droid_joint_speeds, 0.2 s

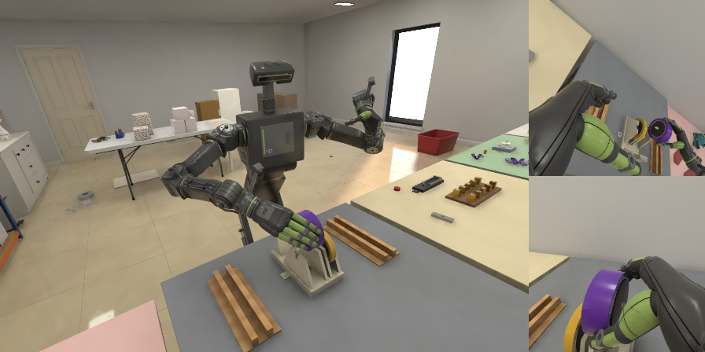R joints 66 52 -61 85 101 -34 17, 621 -177 175, 12 71 -69, 95 12 29, 96, tips 20 -11 123, 21 101 124, 3 101 125, -12 116 117, -29 113 96. L joints 46 54 -1 135 76 -87 123, 420 185 348, 34 -90 -29, -81 -43 39, 96, tips 15 12 123, 21 -106 124, 4 -106 125, -13 -107 122, -28 -104 102. Torso joints 403. Base. Camera 1112 -463 580, -86 33 -39, 38 92 -7

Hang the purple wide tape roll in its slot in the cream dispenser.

[-0.08, -0.01, 0.10, -0.06, 0.22, -0.11, -0.30, 0.15, 0.000, 0.000, 0.000, 0.000, 0.000, 0.000, 0.000, 0.000, 0.000, 0.000, 0.000, 0.000, 0.000, 0.000, 0.000, 0.00, 0.00, 0.00, 0.00, 0.00, 0.00, 0.00, 0.00, 0.000, 0.000, 0.000, 0.000, 0.000, 0.000, 0.000, 0.000, 0.000, 0.000, 0.000, 0.000, 0.000, 0.000, 0.000, 0.000, 0.000, 0.000, 0.00]
